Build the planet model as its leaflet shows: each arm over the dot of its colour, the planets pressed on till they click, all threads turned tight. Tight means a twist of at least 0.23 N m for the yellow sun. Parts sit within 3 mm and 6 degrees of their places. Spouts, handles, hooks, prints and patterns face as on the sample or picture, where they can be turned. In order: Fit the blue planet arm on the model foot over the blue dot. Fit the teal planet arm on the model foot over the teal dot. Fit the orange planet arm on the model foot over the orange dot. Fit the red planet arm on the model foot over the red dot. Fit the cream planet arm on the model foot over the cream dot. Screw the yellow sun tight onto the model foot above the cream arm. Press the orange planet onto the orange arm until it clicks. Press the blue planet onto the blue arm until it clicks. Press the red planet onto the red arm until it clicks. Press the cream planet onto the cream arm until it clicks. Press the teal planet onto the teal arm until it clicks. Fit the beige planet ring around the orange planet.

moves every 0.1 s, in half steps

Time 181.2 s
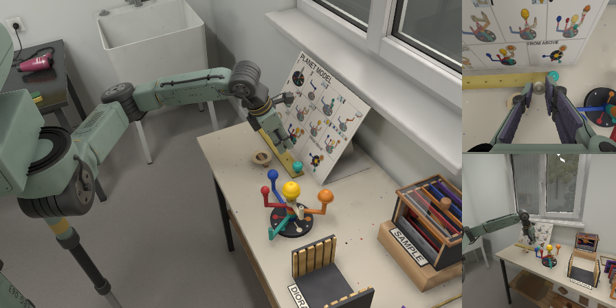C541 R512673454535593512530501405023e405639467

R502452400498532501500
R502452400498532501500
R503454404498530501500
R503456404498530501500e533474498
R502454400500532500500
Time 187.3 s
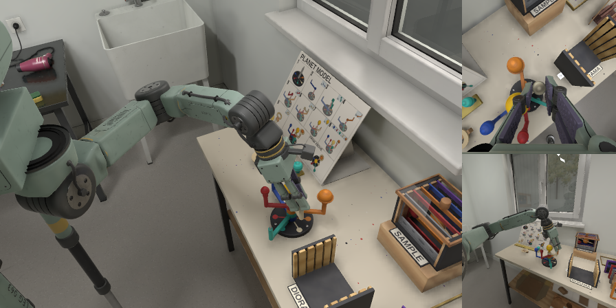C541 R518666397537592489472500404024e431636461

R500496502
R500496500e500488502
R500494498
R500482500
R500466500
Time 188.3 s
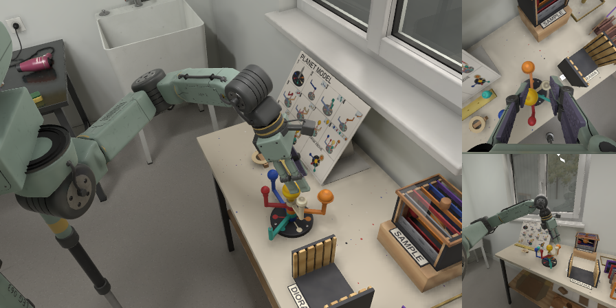C541 R518653402538592493479501402039e431628461

R503510573501478496500
R503528587501472496500
R503540596501468494500e447524514
R505550598500466492500e446530511
R505554598500466492500e451534508
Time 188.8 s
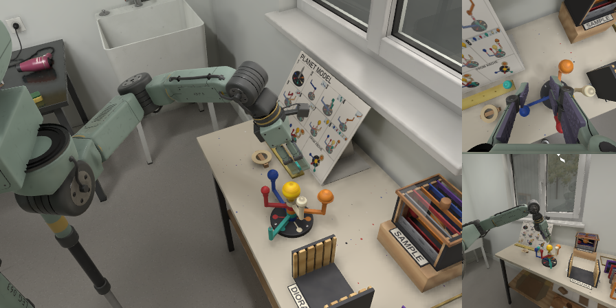C541 R520660425543590504504502400039e419633465

R503558596500466492500e458540504
R504556594500468492500e458538502
R502556585500472492500
R502556568500480492500
R501546539501488496500
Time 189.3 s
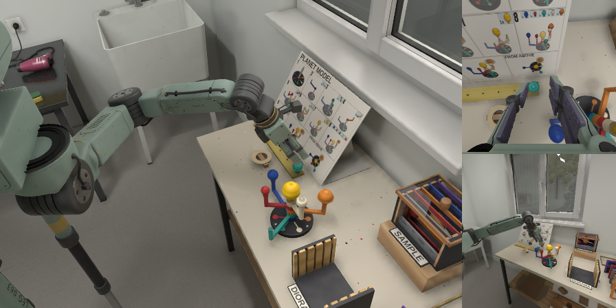C541 R521675447547587514530500405039e408643465

R500532516
R501518502
hold
hold
hold
hold
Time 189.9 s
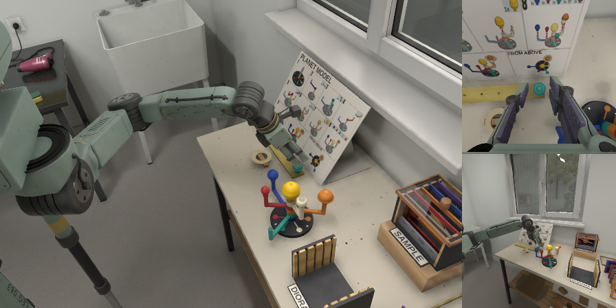C541 R521680450546587516532500405039e408646465

R500510500
R500522500
R500536500500502498500
R500542500
R500536500
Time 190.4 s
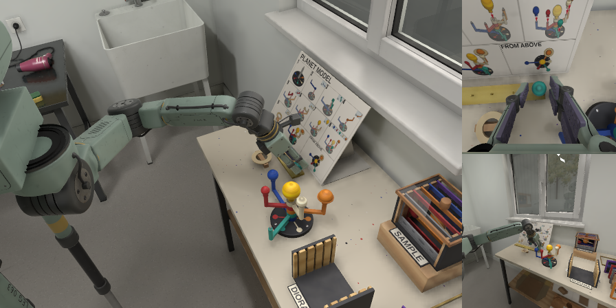C541 R521688450547587516531500405039e406650464

R498522500500500500480
R500512500
R500506500
hold
hold
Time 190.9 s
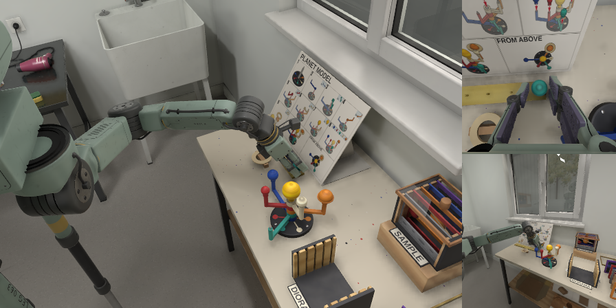C541 R521690450547587515531500405034e406652464

R500500500
hold
hold
hold
R500484500
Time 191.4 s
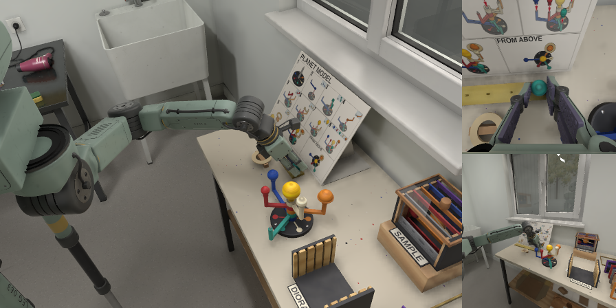C541 R521689450547587515531500405028e406651464

R500466498
R498442493
R495426486
R494418476
R492428465
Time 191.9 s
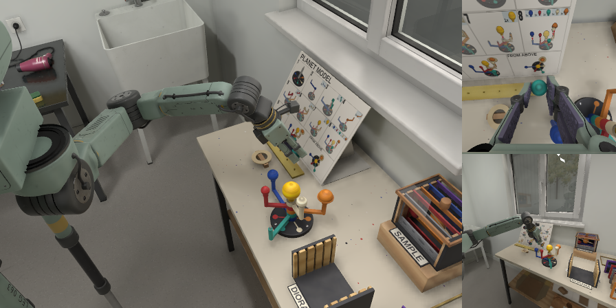C541 R520673446547587516531500405028e408644465

R488434450500498500500e519458505
R482440438
R479448425
R480454415
R476462406500500502500
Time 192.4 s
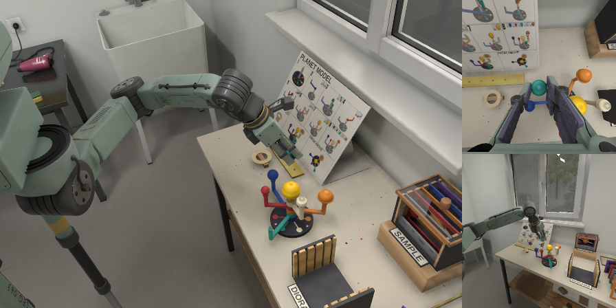C541 R514658427548586516532500405028e414635466

R473470401
R474482403e547474491
R476492406e550472488
R479504417
R479516425
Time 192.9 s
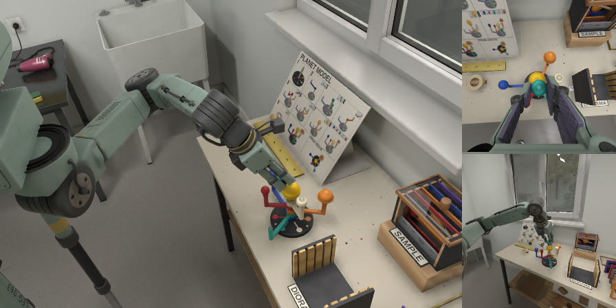C541 R508655403547587516532500405028e427628463

R485532443
R487544453
R492556467
R493562478
R497550489
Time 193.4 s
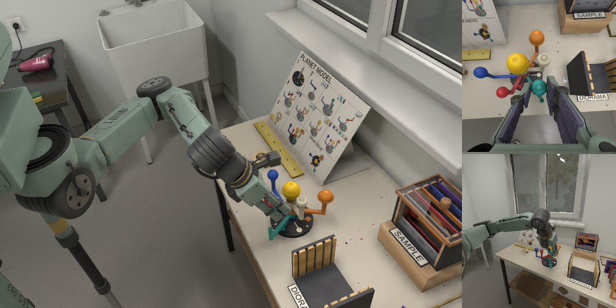C541 R505669393547587516532500405028e433633460

R499532496
R500516500
hold
R500500500500498500500
hold
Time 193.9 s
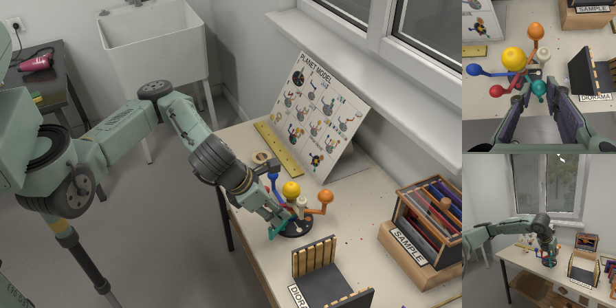C541 R505672393547587516533500406028e432636460

R500498500500500500500
hold
R500500500
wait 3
R491500496
R482500489
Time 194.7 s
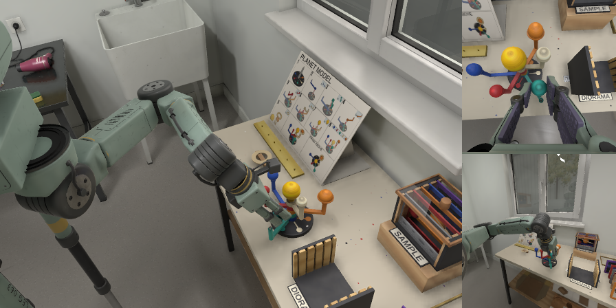C541 R504672393547587516533500405028e432635460

R477502486
R477504486502500500500
R482506489
R489508493
R497508497500500500500
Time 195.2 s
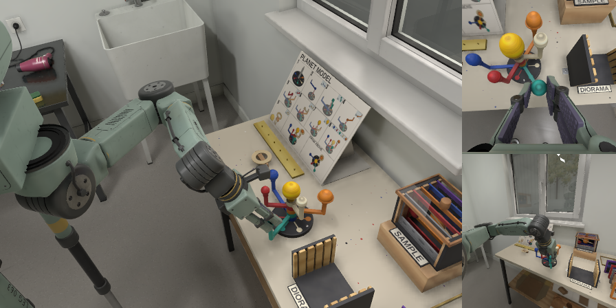C541 R499673390547587517533501405028e433636460

R499508498
R500508500
R500510500
R500510500
R500510500
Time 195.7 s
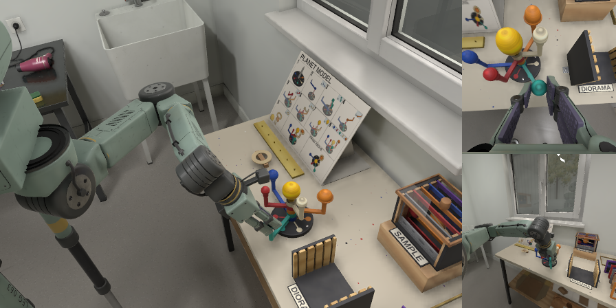C541 R499675389547587517533501405028e433637460

hold
hold
hold
hold
R500510500
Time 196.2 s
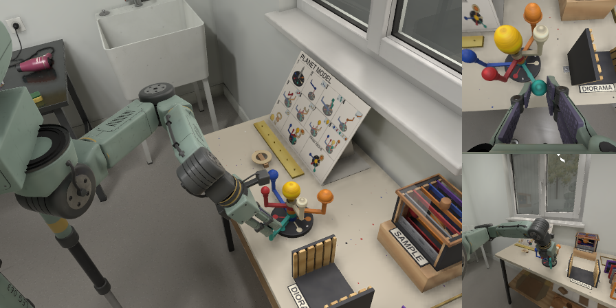C541 R499676389547587517533501405028e433637460

R500518500
R500522500
R500526500
R502528500
R504528501
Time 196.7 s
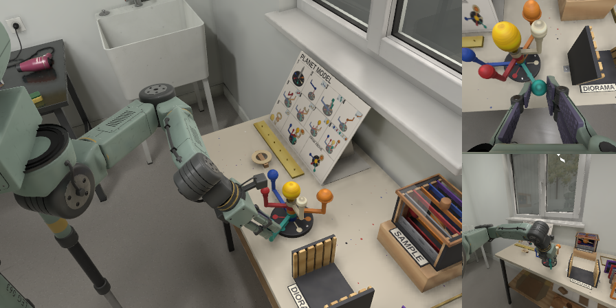C541 R499677389549585518532502405028e433638460

hold
hold
R503516503
R503504505
R505492505
R503484505
